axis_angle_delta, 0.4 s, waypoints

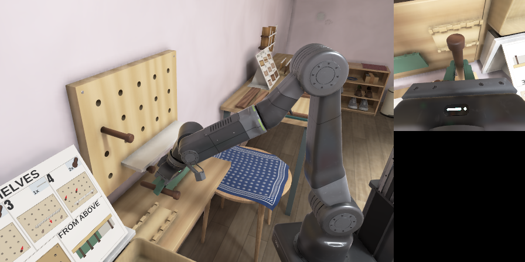R 570 -154 159, 44 -10 -89, 53 83 17, 19. Base. Camera 544 546 743, -12 -87 -47, -99 12 2

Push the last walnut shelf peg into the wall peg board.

position: -3.3 -10.0 10.3; rotation: -0.83 0.56 -0.06 6.3; gripper: 0.0
